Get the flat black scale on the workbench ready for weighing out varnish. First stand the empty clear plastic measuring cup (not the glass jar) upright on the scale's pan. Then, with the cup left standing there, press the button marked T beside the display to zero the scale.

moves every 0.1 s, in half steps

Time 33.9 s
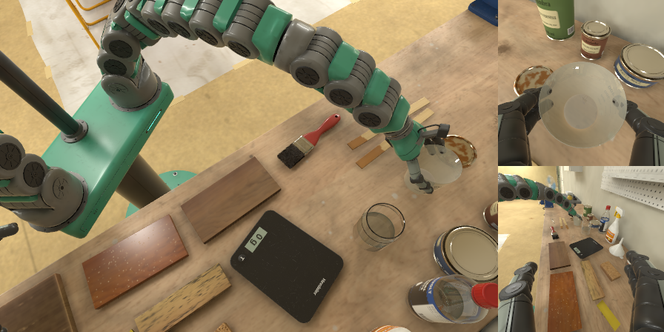C563 R400606259587541526534488407126t500425646i512574647m488574647e305556289 L589669328566569472461500408089t500556645i512450647m488451646e488601373

Lt500501500i500500501m500505500
Lt500496500i500503500m500503500
Lt500490501i500507500m500506500
Lt500485501i500511500m500509500
Li500510500
L500498500t500486500i500512500m500512500
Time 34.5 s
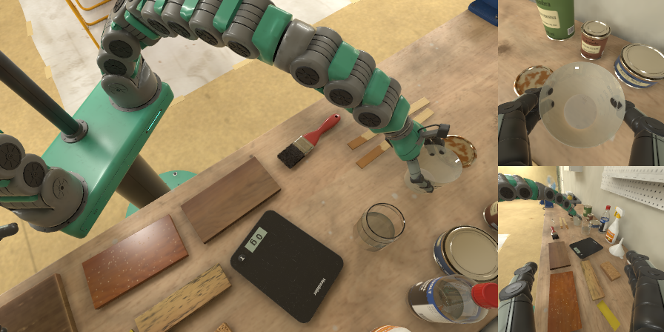C563 R400606259587541526534488407126t500425646i512574647m488574647e305556289 L589669328566569472461500408084t500553646i512451647m488452646e488601373

L497480501
L489460505i500512500
L469444510500502500500
L448438513500504500500
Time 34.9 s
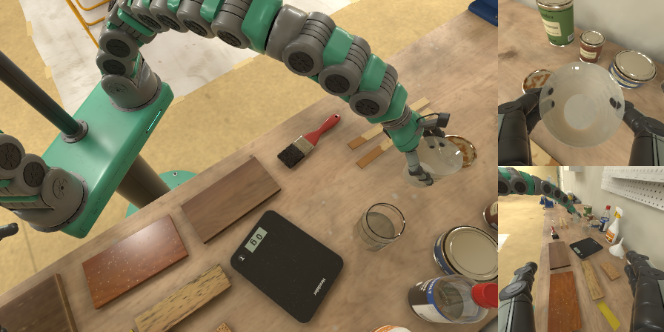C563 R400606258587541526534488407126t500425646i512574647m488574647e305556289 L584659329567569471460500408083t500552646i512451647m488452647e484595373

L428446509501506503500
L415452500502510501500
L403466490502512501500
L397474481502512504500
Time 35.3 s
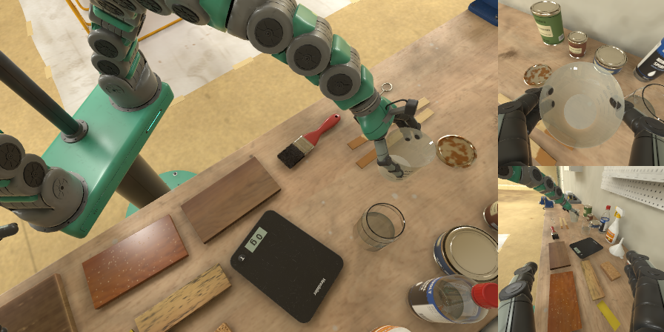C563 R400606259587541527534488407126t500425646i512574647m488574647e305556289 L565650328564568465453500412083t500552646i512452647m488453647e468578371

L397478471502514504500
L400486466503516502500e429460488
L403488458502516501500
L406494450502516501500
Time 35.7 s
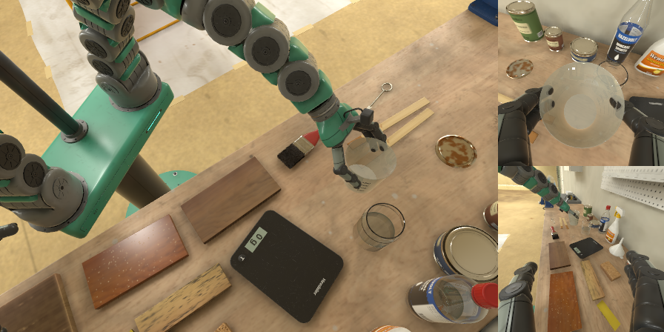C563 R400606258587541527534488407126t500425646i512574647m488574647e305556289 L546647321560568459444500417083t500552646i512452647m488453647e452569370

L406496446502516504500
L412496440501516503500
L419504435502516501500
L420508429502516501500
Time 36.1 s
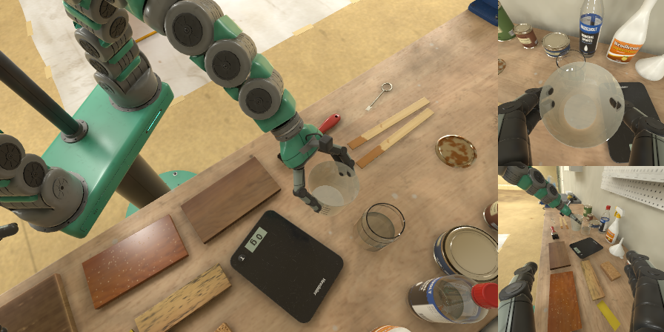C563 R400606258587541526534488407126t500425646i512574647m488574647e305556289 L524647306554569452433500425083t500552646i512452647m488453647e441565367

L424508424502514501500
L431512419502514501500
L441520416499512502500
L450528413499510502500
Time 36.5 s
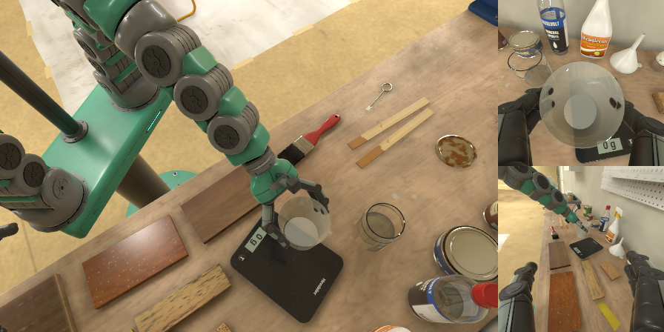C563 R400606259587541526534488407126t500425646i512574647m488574647e305556289 L510651287549569447427500432083t500552646i512452647m488453647e434566357

L465536423500508500500
L480542438
L491544460
L498540474
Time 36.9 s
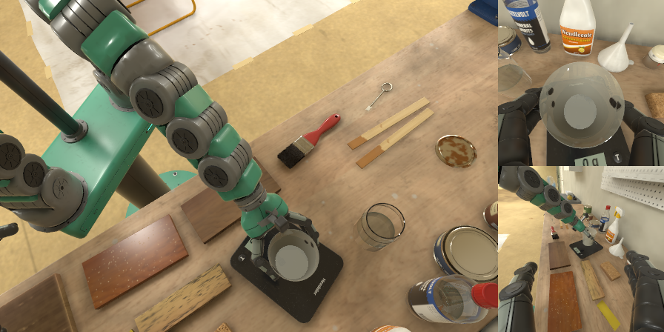C563 R400606259587541526534488407126t500425646i512574647m488574647e305556289 L506659275548570446425500434083t500552646i512452647m488453647e432573346

L502534487
L501526496
L498518499
L500510500
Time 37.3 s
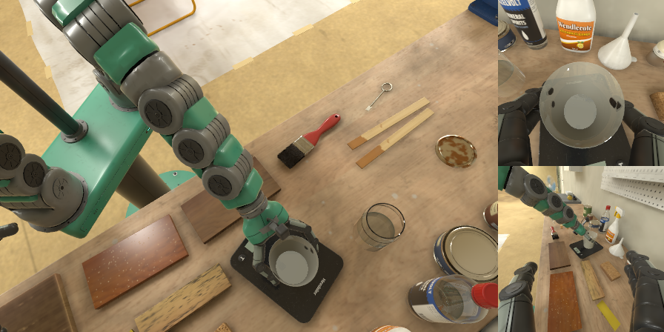C563 R400606259587541526534488407126t500425646i512574647m488574647e305556289 L506664274548569446425500434083t500552646i512452647m488453647e436576345

L500504500
hold
hold
Lt500494500i500507500m500506500
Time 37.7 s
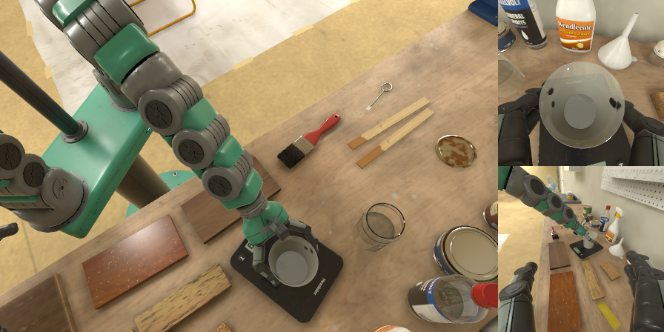C563 R400606259587541526534488407126t500425646i512574647m488574647e305556289 L506664274548569446425500434083t500552646i512452647m488453647e436577345

L499502502t500499500i500501500m500501500
Lt500501500i500499500m500499500
Lt500501500i500498500m500498500
Lt500501500i500498500m500498500
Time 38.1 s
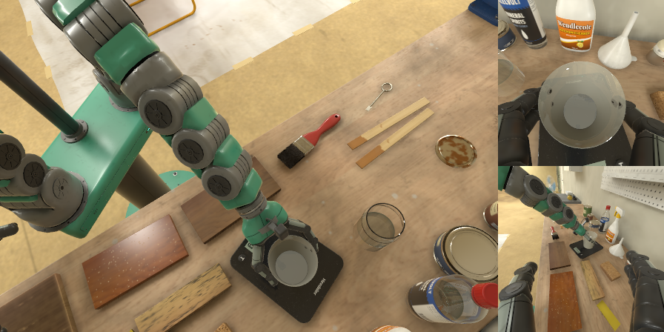C563 R400606259587541526534488407126t500425646i512574647m488574647e305556289 L506665274548569446425500434088t500555645i512449647m488450647e436577345

Lt500502500i500498500m500498500
Lt500507500i500492500m500491500
Lt500512500i500488500m500487500
L494498508t500512501i500484500m500483500
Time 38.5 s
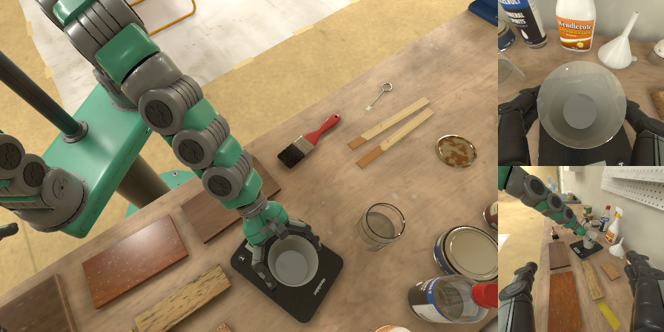C563 R400606258587541526534488407126t500425646i512574647m488574647e305556289 L506665274548569446425500434108t500564645i512439647m488439647e436577345

L485496519t500511501i500487500m500484500
L471492531504502498500i500490500
L460492541508504496500t500506500
L456498547515508488500t500503499
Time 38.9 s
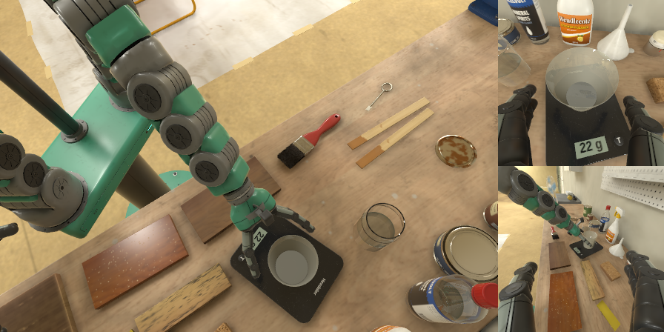C563 R400606259587541527534488407126t500425646i512574647m488574647e305556289 L499664282549570447423505436126t500574646i512426647m488426647e433572351

L456502543521512483500t500502499
L468512534521510483500
L476524525519508486500
L487524513513504492500
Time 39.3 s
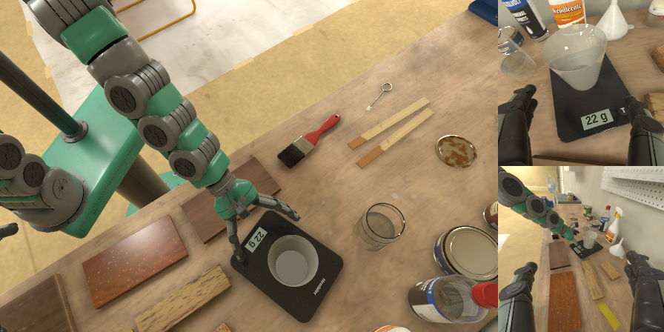C563 R400606259587541526534488407126t500425646i512574647m488574647e305556289 L492667289553571453420522444126t500575645i512426647m488426647e424571351

L495520504507502497500
L499512502
L499504502501500498500
hold
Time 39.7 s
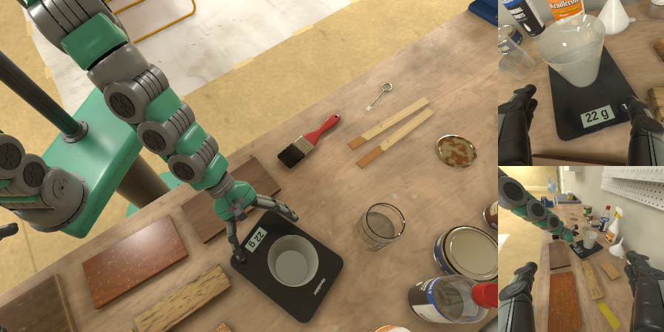C563 R400606259587541526534488407126t500425646i512574647m488574647e305556289 L492669289554571454420524444126t500575645i512426647m488426647e423573350

hold
L500512500
L500522500
L500522500
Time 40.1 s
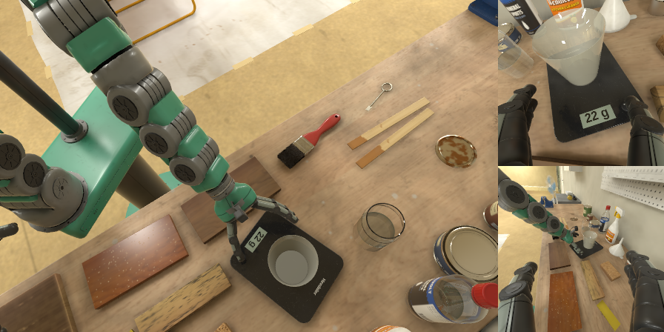C563 R400606259587541526534488407126t500425646i512574647m488574647e305556289 L492672289554571454421524444126t500575645i512426647m488426647e425574350

L500520500
L500518500
L500514500
L500508500
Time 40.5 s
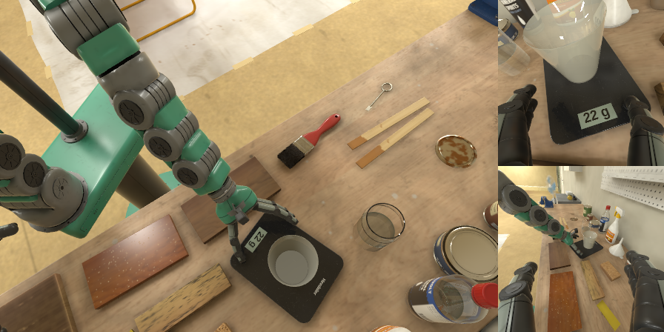C563 R400606259587541526534488407126t500425646i512574647m488574647e305556289 L492675289554571454420524444126t500575645i512426647m488426647e428576350

L500506500
hold
L499502502
L497488501
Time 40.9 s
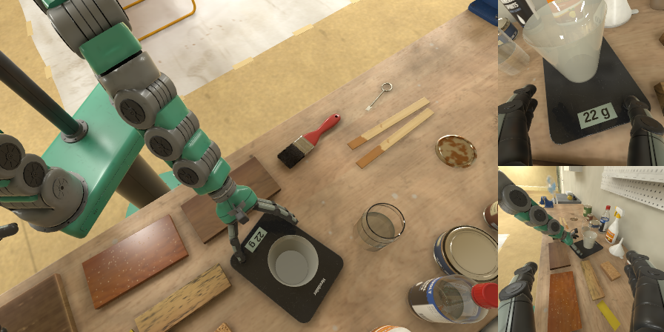C563 R400606258587541526534488407126t500425646i512574647m488574647e305556289 L492675289553571454420524444126t500575645i512426647m488426647e428576350

L496472502
L494454505497498501500
L488440511495494504500
L480432518488488507500
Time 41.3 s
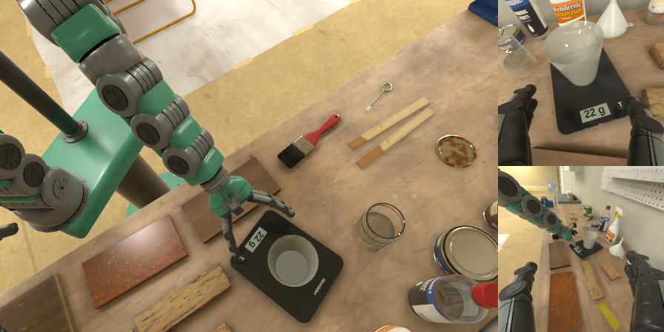C563 R400606258587541527534488407126t500425646i512574647m488574647e305556289 L489664291554570453422521441126t500575645i512426647m488426647e421570352

L474428524483482510500
L469436527482480512500
L466440528482480509500
L468450526484482509500
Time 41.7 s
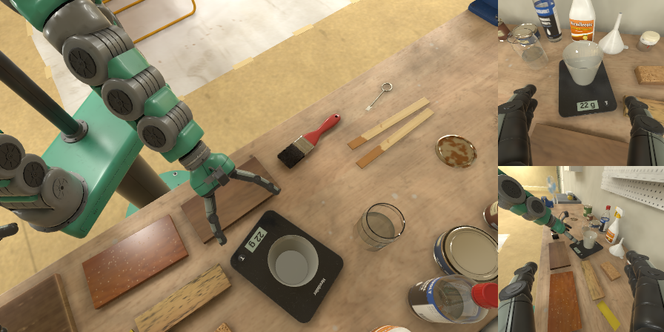C563 R400606259587541527534488407126t500425646i512574647m488574647e305556289 L483652296556568452429508430126t500575645i512426647m488426647e409562360

L473458522487486508500
L480470518492490504500
L487482513496494502500
L494492505499498502500
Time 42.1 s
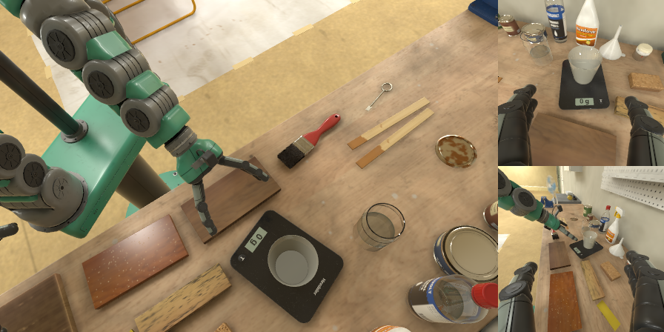C563 R400606259587541527534488407126t500425646i512574647m488574647e305556289 L478644300557566451435500424126t500575645i512426647m488426647e400559364

hold
hold
hold
hold
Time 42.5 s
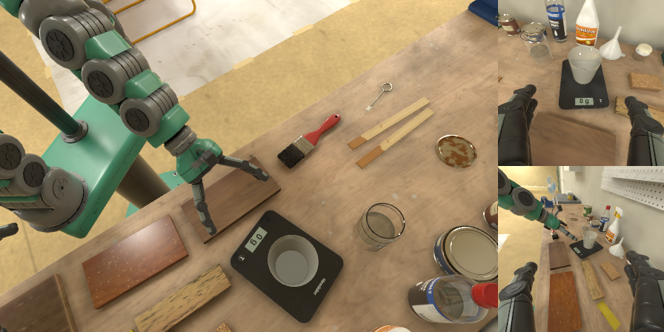C563 R400606258587541526534488407126t500425646i512574647m488574647e305556289 L478644300557566452435500424126t500575645i512426647m488426647e399559364

hold
hold
hold
hold
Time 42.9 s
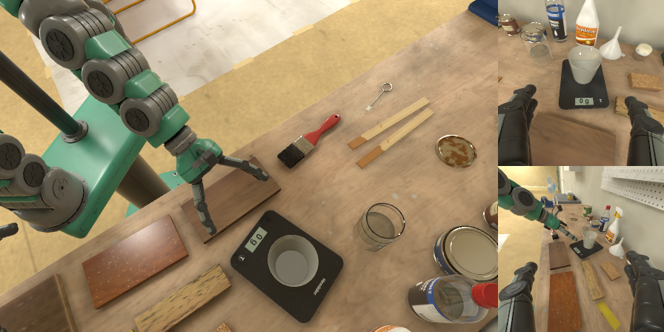C563 R400606258587541526534488407126t500425646i512574647m488574647e305556289 L478644300557566452435500424126t500575645i512426647m488426647e399559364

done
